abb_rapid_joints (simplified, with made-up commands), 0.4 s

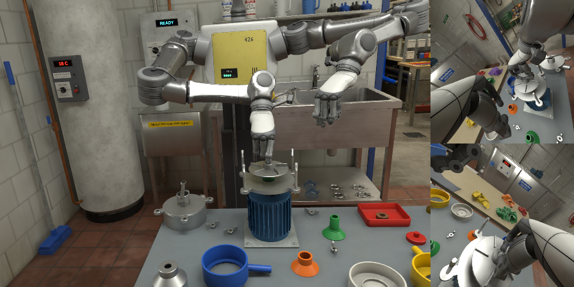R joints 73 22 -84 108 36 -92 106, 594 84 242, 0 0 -100, 100 -6 0, 3, tips 17 37 122, 19 64 123, 7 48 68, -11 45 60. L joints 69 83 -75 129 75 -42 23, 574 251 341, -1 0 -100, -71 71 0, 9, tips 17 -33 122, 18 -69 124, 7 -47 80, -11 -43 72. Torso joints 823. Base. Camera 1456 41 602, -94 -12 -32, -10 99 -7
T_ROB_R: MoveAbsJ [73.0,22.0,-83.8,107.7,35.8,-92.4,106.0], v10, fine, tool0;
T_ROB_R: g_MoveTo 3.3;
T_ROB_R: Set_thumb [17.4,36.7,122.3];
T_ROB_R: Set_index [18.7,64.1,123.2];
T_ROB_R: Set_middle [6.8,48.1,68.2];
T_ROB_R: Set_ring [-10.8,45.5,60.2];
T_ROB_L: MoveAbsJ [69.1,83.3,-75.3,129.0,75.0,-41.7,23.3], v10, fine, tool0;
T_ROB_L: g_MoveTo 8.8;
T_ROB_L: Set_thumb [16.8,-32.9,122.3];
T_ROB_L: Set_index [18.2,-68.8,123.6];
T_ROB_L: Set_middle [6.6,-46.9,80.3];
T_ROB_L: Set_ring [-10.7,-43.4,71.8];
Set_torso [823.3];
Set_base [0.0,0.0,0.0];

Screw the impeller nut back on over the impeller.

T_ROB_R: MoveAbsJ [75.3,31.9,-87.9,110.4,37.7,-61.3,74.0], v100, fine, tool0;
T_ROB_R: g_MoveTo 8.1;
T_ROB_R: Set_thumb [17.4,33.7,122.3];
T_ROB_R: Set_index [17.7,68.5,123.2];
T_ROB_R: Set_middle [6.8,48.1,68.1];
T_ROB_R: Set_ring [-10.8,45.0,60.2];
T_ROB_L: MoveAbsJ [69.2,83.2,-75.2,129.0,75.1,-41.8,23.3], v10, fine, tool0;
T_ROB_L: g_MoveTo 8.9;
T_ROB_L: Set_thumb [16.5,-33.0,122.3];
T_ROB_L: Set_index [17.8,-68.7,124.2];
T_ROB_L: Set_middle [6.5,-47.4,80.2];
T_ROB_L: Set_ring [-10.8,-43.4,71.8];
Set_base [0.1,0.0,0.0];
